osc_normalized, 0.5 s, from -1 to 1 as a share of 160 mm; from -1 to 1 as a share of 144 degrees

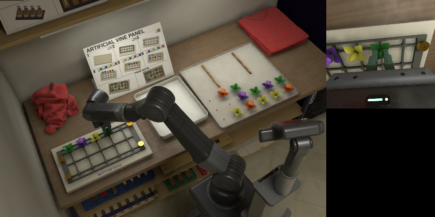R 592 296 70, 0 0 -100, -11 -99 0, 14. Base. Camera -439 561 1520, 53 -30 -79, -55 -84 -5

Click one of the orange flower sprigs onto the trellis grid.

[-0.002, -0.008, 0.091, 0.000, 0.000, 0.000, 0.20, 0.000, 0.000, 0.000]
